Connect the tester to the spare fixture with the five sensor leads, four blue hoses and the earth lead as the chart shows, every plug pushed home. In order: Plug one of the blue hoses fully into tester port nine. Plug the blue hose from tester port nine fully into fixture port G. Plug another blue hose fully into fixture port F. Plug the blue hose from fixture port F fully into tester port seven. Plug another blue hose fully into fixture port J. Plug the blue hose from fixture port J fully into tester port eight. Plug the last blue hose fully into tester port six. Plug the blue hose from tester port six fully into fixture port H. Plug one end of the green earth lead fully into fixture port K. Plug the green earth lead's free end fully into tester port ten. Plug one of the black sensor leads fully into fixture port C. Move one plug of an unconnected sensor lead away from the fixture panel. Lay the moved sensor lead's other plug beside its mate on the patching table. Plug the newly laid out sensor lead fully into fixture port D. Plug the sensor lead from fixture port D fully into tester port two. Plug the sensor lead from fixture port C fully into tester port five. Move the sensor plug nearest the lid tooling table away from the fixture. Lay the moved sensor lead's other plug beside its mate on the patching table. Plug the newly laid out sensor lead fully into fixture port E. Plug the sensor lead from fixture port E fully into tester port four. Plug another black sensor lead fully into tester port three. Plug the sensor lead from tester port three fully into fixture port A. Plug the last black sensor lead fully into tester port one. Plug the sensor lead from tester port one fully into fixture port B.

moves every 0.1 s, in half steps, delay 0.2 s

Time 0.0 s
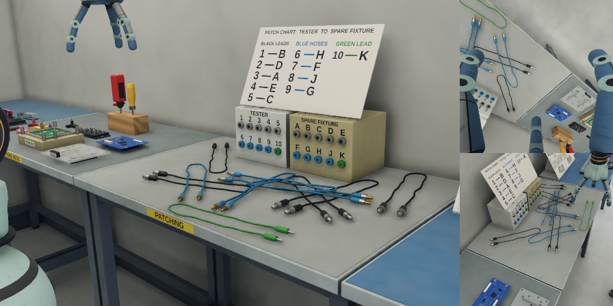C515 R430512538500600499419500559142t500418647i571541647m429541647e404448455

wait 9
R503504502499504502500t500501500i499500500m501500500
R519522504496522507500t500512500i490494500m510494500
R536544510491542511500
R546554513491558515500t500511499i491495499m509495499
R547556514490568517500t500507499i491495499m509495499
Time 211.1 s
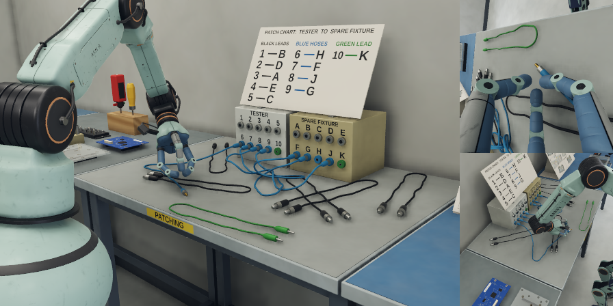C515 R466593547525561425481579558012t500484645i511507644m488507644e438490537

R502534488
R501532496t500498501
R500520500
hold
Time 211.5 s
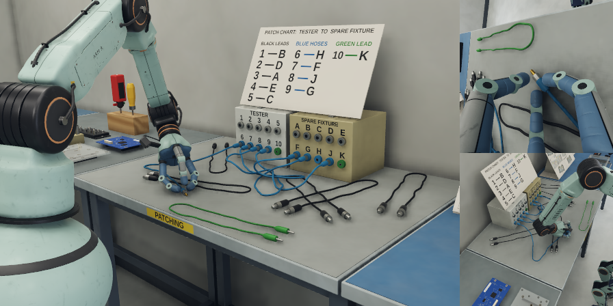C515 R467601542525561425481579558021t500481646i516509646m484509646e439492537

Ri502506502
R501506498i502507503m498506502
Rt500508500i488498499m512497499
Ri482494491m519494491
Rm517494491
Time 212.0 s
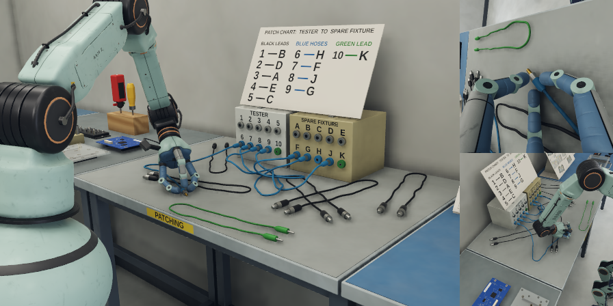C515 R467602542525561425481579558018t500481647i515504645m484505645e440493538

Ri487499493m513499493
Rt500503499
Rt500504499
Rt500505499
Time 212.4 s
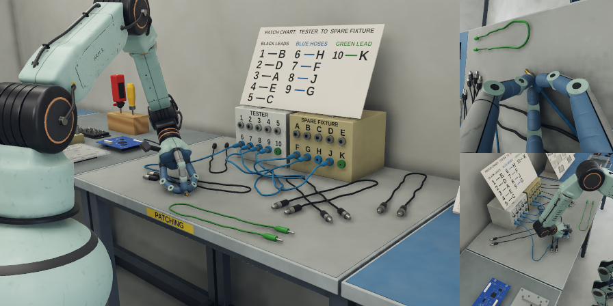C515 R467602542525561425481579558008t500487647i511501644m488501644e440494538

hold
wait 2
R500488500t500500499
R500472500t500500498
R499456502t500499497
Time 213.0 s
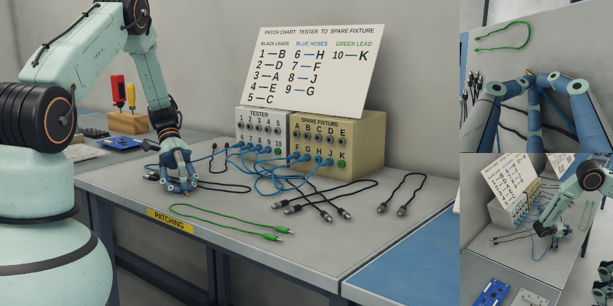C515 R467602542525561425481579558007t500489647i511503644m488502644e440494538

R499450504
R499466504t500501499
R499488502t500501501
hold
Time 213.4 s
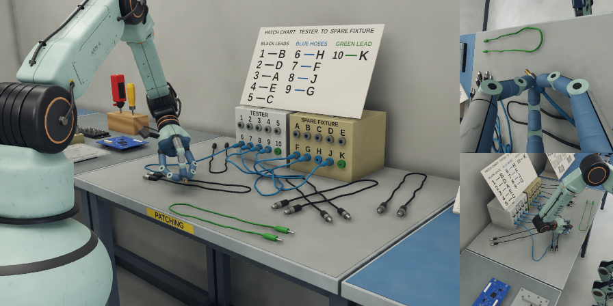C515 R467593543525562426481579559008t500488645i511503644m488503644e439488535

hold
R502470501
R504440500502498501500
R518428498515490506500
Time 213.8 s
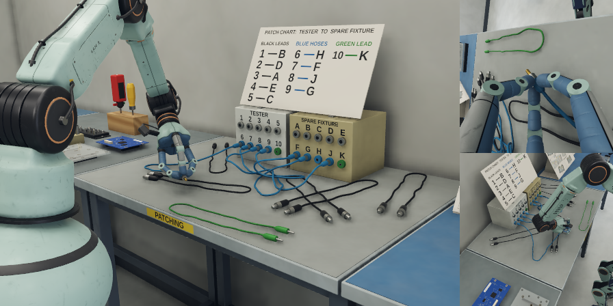C515 R467592543525561425480579558007t500489646i511503644m488503644e438487535

R536430497527480513500
R550442498535472516500
R558456499535466516500
R560468500534462513500
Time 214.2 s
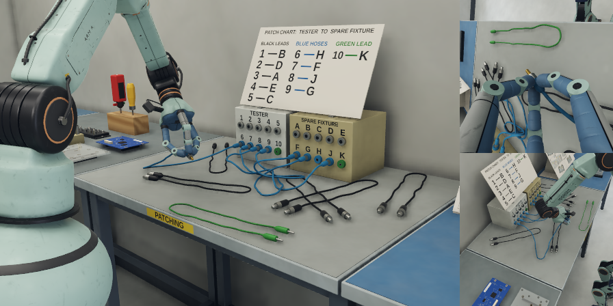C515 R473577543528573438469568566007t500489646i511503644m488503644e437473523

R560472500531460510500
R559476497528458506500
R557478497526454504500
R555482498524452499500
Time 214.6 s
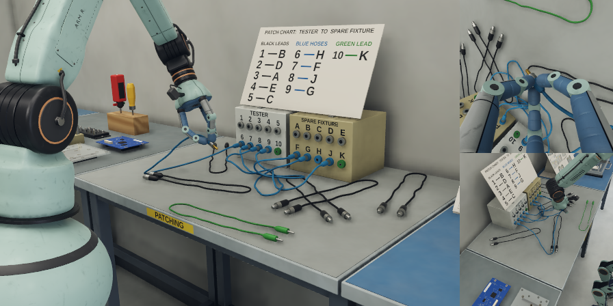C515 R486571544534588467443547567007t500489646i511503644m488503644e437460506

R554488500521452495500t500500502
R556496498517452494500
R558502499516450491500t500499503
R558512499513450490500
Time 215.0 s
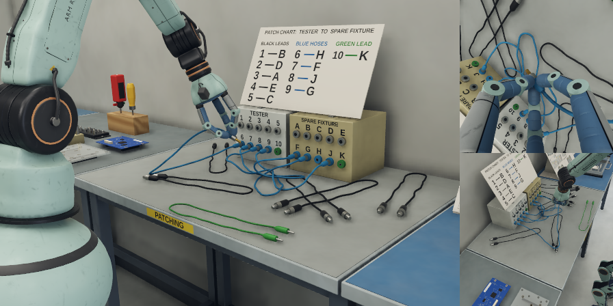C515 R498567544541591496422537550007t500488647i511503644m488503644e436453493

R558518499511450487500t500499500
R556526498510450487500t500501498
R554530500508452486500
R543528500507462488500
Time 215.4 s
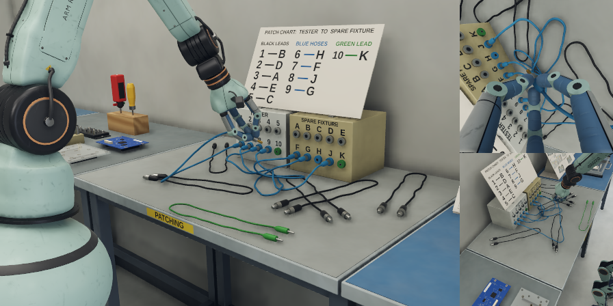C515 R511570545544587521411540521008t500487648i511503644m488503644e439453489

R537520497505472487500
R533516498505478487500
R534518500506476485500
R545526500506470479500
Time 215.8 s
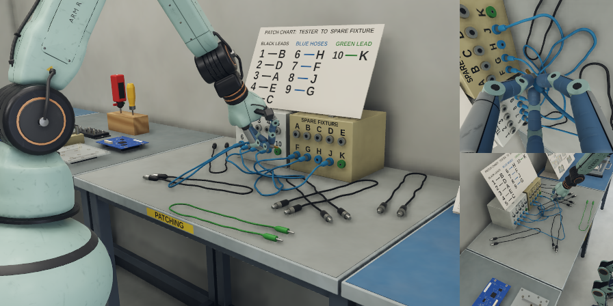C515 R520576545544582537412548498008t500487647i511503644m488503644e447456490

R558536501508462475500
R568542507509460471500
R567544515510462469500
R560544523510470474500
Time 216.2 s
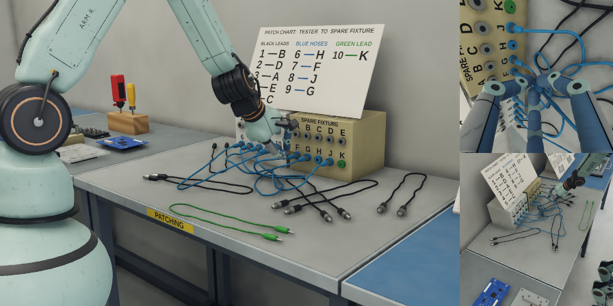C515 R531582546545572552424562480008t500487647i511503644m488503644e458462491

R550538530508480480500
R540530530504490489500t500502499
R527520525t500503498
R514510514
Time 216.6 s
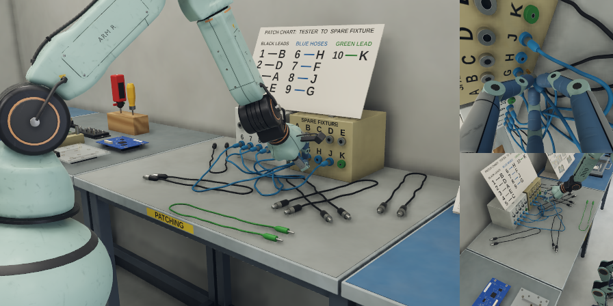C515 R543590552545561566441575471008t500487647i511503644m488503644e473475494

Rt500503498
R500500500
hold
R502500501501500498500
R508496501503496497500
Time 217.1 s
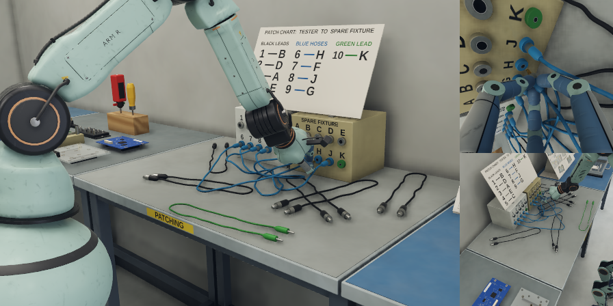C515 R546592555545560566441575471007t500489646i511503644m488503644e476480496

R514492503503494497500
R510496506
R503502508
R500504506
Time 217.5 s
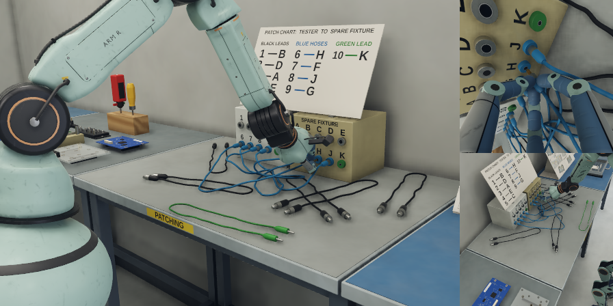C515 R547591555544559568443577471006t500489646i511503644m488503644e477480495

R500504506
R502502505
R504502506
R505500504
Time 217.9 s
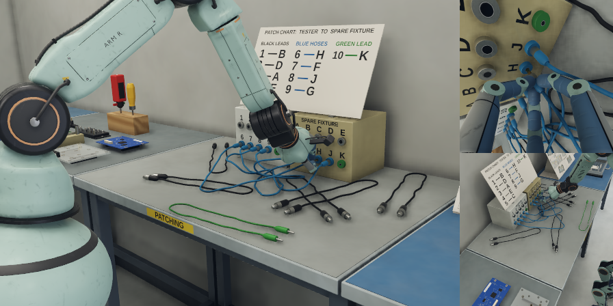C515 R548592556544559568443577471006t500489646i511503644m488503644e477481496

hold
hold
R501500503
hold
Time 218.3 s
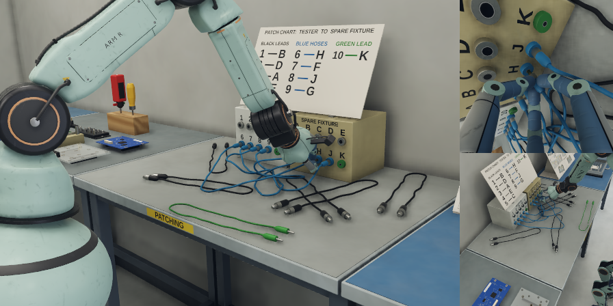C515 R548592557544559568443577471006t500490645i511503644m488503644e478482496

hold
R508500507
R513500511
hold
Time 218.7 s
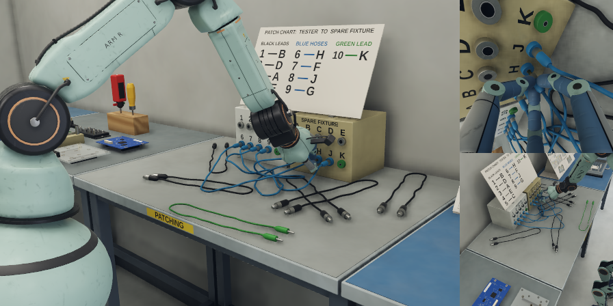C515 R548592557544559568443577471006t500490645i511503644m488503644e478482496

R506500507t500497502
Rt500496503
Rt500494504
R503500503t500493500i506506503m495506502
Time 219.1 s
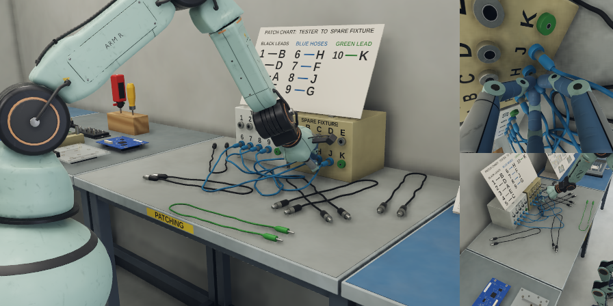C515 R550592558544559568443577471007t500490645i511504644m488504645e478482497

R502500501i507507503m494508503
R499502497i508507503m494508502
R495504496i507505502m496504501
R494502493m499500500
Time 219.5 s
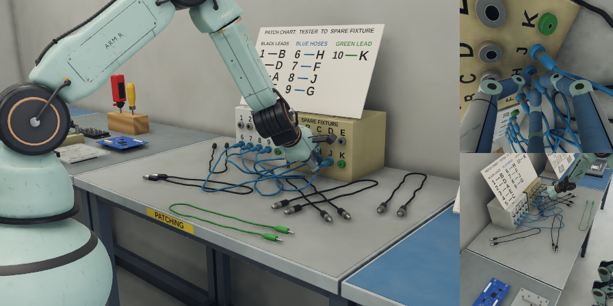C515 R550591559544558568443577471017t500482647i513508646m486508646e478482497

R493502491500502500500i505503501m500499500
R491502490500504500500m501499500
Ri502501501m501499500
R498500499
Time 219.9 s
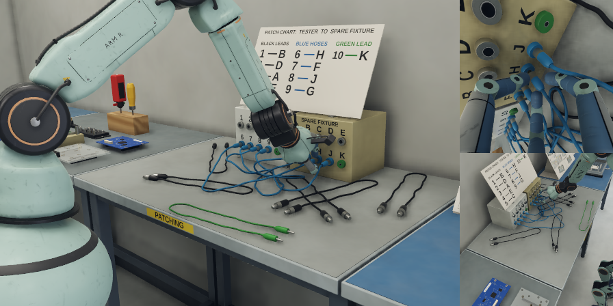C515 R549592557545559568443577471025t500481647i518512647m483511647e478482497

Ri500499500
Ri499498500
Rt500505500i492495499m508495500
Ri481489490m519489489
Ri481489490m519489489
Rt500502500i482489488m518489487
